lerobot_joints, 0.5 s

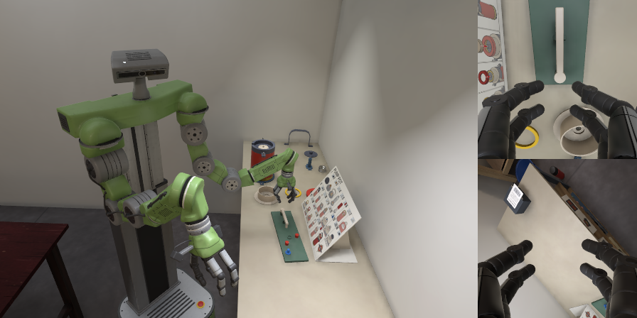R joints 3 22 84 29 123 144 -56, 640 -223 427, 40 -2 -91, -91 7 -41, 64, tips 19 -40 146, 18 40 146, -18 40 146, -18 -40 146. L joints 53 12 25 79 114 154 105, 353 563 110, -1 1 -100, -72 -69 0, 36, tips 19 26 146, 18 -26 147, -18 -26 146, -18 26 147. Torso joints 717. Base. Camera 1015 -594 1086, -56 66 -49, 75 66 2
{"right_j1.pos": 2.9, "right_j2.pos": 21.8, "right_j3.pos": 84.2, "right_j4.pos": 28.9, "right_j5.pos": 123.4, "right_j6.pos": 143.9, "right_j7.pos": -55.6, "right_grip.pos": 51, "right_thumb_x.pos": 19.0, "right_thumb_y.pos": -39.8, "right_thumb_z.pos": 146.5, "right_index_x.pos": 18.4, "right_index_y.pos": 40.2, "right_index_z.pos": 146.2, "right_middle_x.pos": -18.4, "right_middle_y.pos": 39.8, "right_middle_z.pos": 146.2, "right_ring_x.pos": -18.4, "right_ring_y.pos": -40.1, "right_ring_z.pos": 146.2, "left_j1.pos": 53.1, "left_j2.pos": 11.7, "left_j3.pos": 24.5, "left_j4.pos": 79.1, "left_j5.pos": 114.0, "left_j6.pos": 154.1, "left_j7.pos": 105.3, "left_grip.pos": 28, "left_thumb_x.pos": 18.5, "left_thumb_y.pos": 26.2, "left_thumb_z.pos": 146.5, "left_index_x.pos": 18.4, "left_index_y.pos": -25.5, "left_index_z.pos": 146.6, "left_middle_x.pos": -18.4, "left_middle_y.pos": -25.8, "left_middle_z.pos": 146.5, "left_ring_x.pos": -18.4, "left_ring_y.pos": 26.0, "left_ring_z.pos": 146.6, "t1.pos": 717.4, "forward.pos": 0.0, "left.pos": 0.0, "turn_left.pos": 0.0}

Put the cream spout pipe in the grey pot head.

{"right_j1.pos": 2.9, "right_j2.pos": 21.7, "right_j3.pos": 84.2, "right_j4.pos": 28.9, "right_j5.pos": 123.4, "right_j6.pos": 143.9, "right_j7.pos": -55.6, "right_grip.pos": 51, "right_thumb_x.pos": 19.0, "right_thumb_y.pos": -40.0, "right_thumb_z.pos": 146.5, "right_index_x.pos": 18.4, "right_index_y.pos": 39.9, "right_index_z.pos": 146.2, "right_middle_x.pos": -18.4, "right_middle_y.pos": 40.0, "right_middle_z.pos": 146.2, "right_ring_x.pos": -18.4, "right_ring_y.pos": -41.2, "right_ring_z.pos": 146.2, "left_j1.pos": 49.7, "left_j2.pos": 12.7, "left_j3.pos": 17.3, "left_j4.pos": 82.8, "left_j5.pos": 120.2, "left_j6.pos": 147.5, "left_j7.pos": 118.4, "left_grip.pos": 28, "left_thumb_x.pos": 18.5, "left_thumb_y.pos": 26.4, "left_thumb_z.pos": 146.2, "left_index_x.pos": 18.4, "left_index_y.pos": -25.8, "left_index_z.pos": 146.7, "left_middle_x.pos": -18.4, "left_middle_y.pos": -25.6, "left_middle_z.pos": 146.6, "left_ring_x.pos": -18.4, "left_ring_y.pos": 25.6, "left_ring_z.pos": 146.6, "t1.pos": 717.4, "forward.pos": 0.0, "left.pos": -0.1, "turn_left.pos": 0.0}
